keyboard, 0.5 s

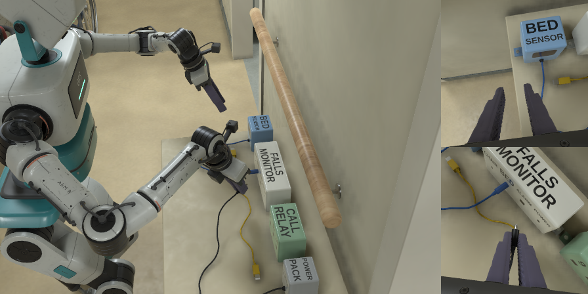R 12 944 959, 29 90 33, 75 0 -66, 11. L -38 905 1304, 42 91 4, 10 0 -99, 32. Base. Camera 1026, -3 64 77, 100 4 0

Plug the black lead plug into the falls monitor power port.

R> d9 f9 w5 e21 x11
